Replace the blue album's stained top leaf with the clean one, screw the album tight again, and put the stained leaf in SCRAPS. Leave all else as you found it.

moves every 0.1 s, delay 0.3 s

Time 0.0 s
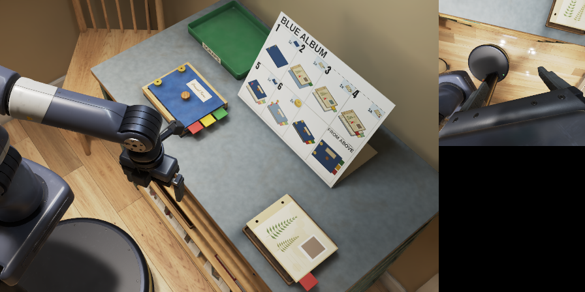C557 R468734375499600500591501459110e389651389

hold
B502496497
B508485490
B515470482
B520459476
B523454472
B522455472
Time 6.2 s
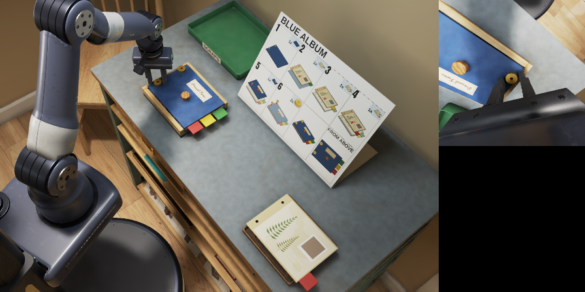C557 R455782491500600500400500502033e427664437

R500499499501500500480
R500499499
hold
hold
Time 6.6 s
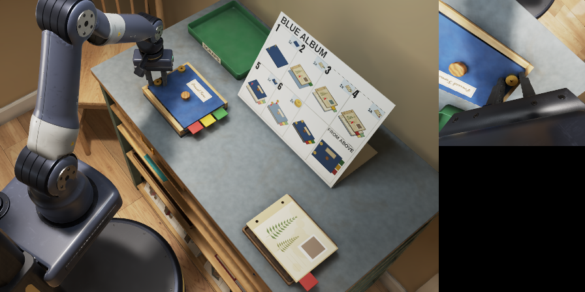C557 R455783491500600500400500502033e427665437

hold
hold
hold
hold
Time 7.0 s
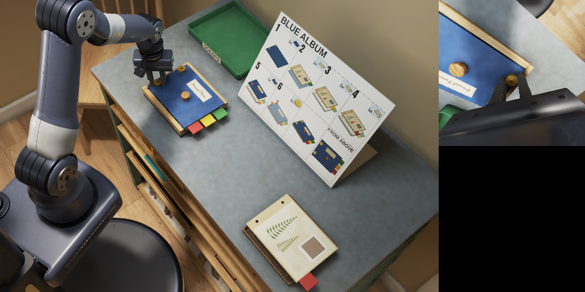C557 R455783490500600500400500502024e427665437

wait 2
R500499499499475500500
R500499499499450500500
R500499499500442500500
R500499499500442500500
R500499499500441500500
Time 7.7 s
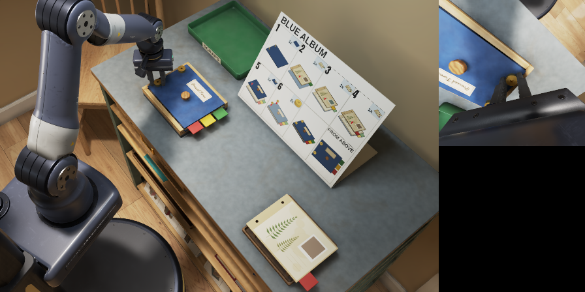C557 R455783490500600500401500487023e427665437

R500499499500441499500
R500499499500440499500
R500499499500440499500
R500499499500441500500
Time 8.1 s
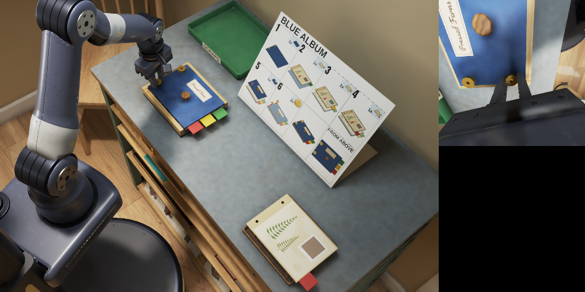C557 R455783490500600500446500416023e427665437

R500499499499440500500
R500499499499441499500
R500499499500441499500
R500499499500440499500
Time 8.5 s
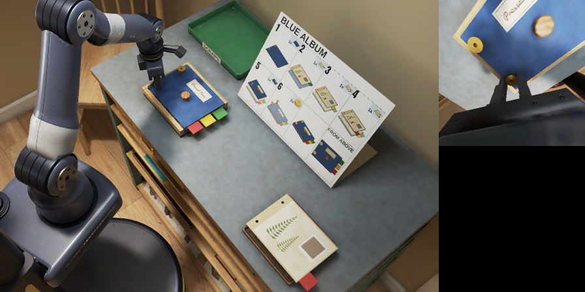C557 R455783490500600500533500406023e427665437

R500499499500440499500
R500500499500440499500
R500500499500441499500
R500500499500441499500
